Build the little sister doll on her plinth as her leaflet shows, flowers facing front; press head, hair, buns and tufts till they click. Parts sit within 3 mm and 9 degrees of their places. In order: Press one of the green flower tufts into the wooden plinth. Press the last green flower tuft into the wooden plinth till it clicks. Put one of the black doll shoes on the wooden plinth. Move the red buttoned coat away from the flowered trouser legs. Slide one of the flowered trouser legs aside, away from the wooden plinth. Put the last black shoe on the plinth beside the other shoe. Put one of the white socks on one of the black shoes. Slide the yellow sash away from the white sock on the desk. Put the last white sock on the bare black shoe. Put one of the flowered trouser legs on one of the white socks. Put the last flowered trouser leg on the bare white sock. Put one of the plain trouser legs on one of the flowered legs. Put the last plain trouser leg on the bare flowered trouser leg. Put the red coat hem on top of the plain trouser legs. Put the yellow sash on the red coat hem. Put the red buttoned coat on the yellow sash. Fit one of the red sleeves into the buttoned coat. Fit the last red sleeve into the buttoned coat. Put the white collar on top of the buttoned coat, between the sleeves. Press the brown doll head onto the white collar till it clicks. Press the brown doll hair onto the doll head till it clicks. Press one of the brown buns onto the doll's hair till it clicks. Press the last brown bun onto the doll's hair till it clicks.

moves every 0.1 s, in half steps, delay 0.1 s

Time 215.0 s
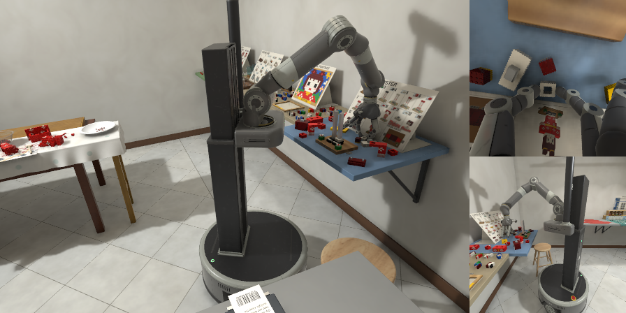C527 R656655596500600500454500589028t500473676i530624658m500525678r470624658e595528544

Rt500506498i500492506m500491497r500492506
Ri500495504m500492498r500495504
Ri500498501r500498501
hold
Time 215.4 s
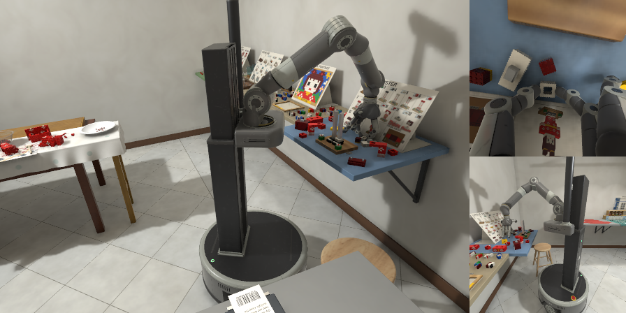C527 R656655596500600500454500589027t500474675i530609670m500524677r470609670e595528544

hold
hold
Ri500504497r500504497
hold
R500498500
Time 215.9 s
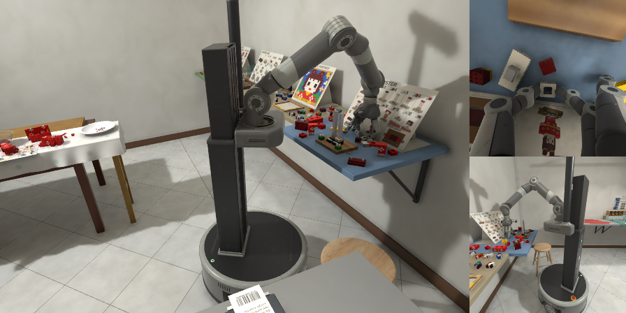C527 R656655596500600500454500589027t500474675i530603674m500524677r470603674e595528544

R500496500
R500494500
R500490500
R500484500
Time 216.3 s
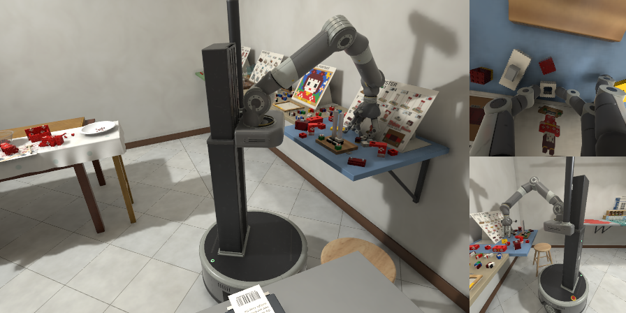C527 R656654596500600500454500589027t500474675i530602674m500524677r470602674e595527544

R500480500500502500500
R498472499
R495468497500506500500
R479470497499526502500
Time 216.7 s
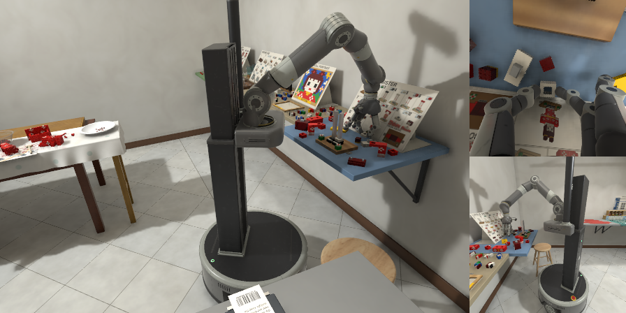C527 R656649596500600500455500589027t500474675i530602674m500524677r470602674e593525544

R462474497501546503500e469468500
R453464499500558500500e458458504
R454450502500564500500
R456442507499566502500
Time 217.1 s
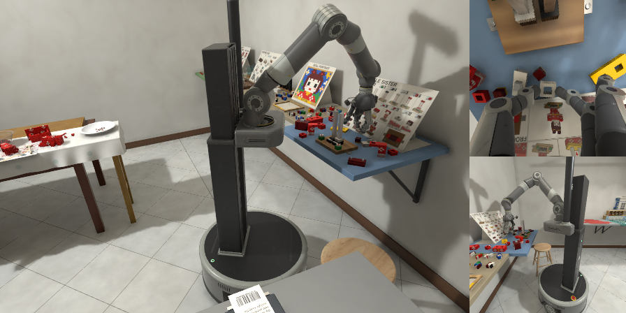C527 R648642595500600500490500600027t500474675i530602674m500524677r470602674e585517545

R456440507501566503500
R456436507502566501500
R458434508500566500500
R458434508499566502500
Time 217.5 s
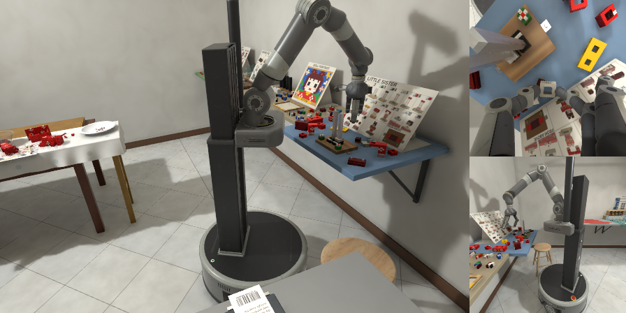C527 R638628597501600501540499592027t500474675i530602674m500524677r470602674e571506549

R459436506501564503500
R457438501502564501500
R457440497500564500500
R457444492499566502500
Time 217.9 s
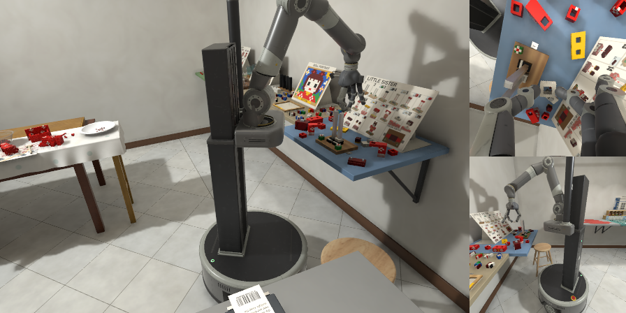C527 R629614598501600501579498561027t500474675i530602674m500524677r470602674e554497555

R458450486501566503500
R456460472501564503500
R458472459499562502500
R464496460499552502500
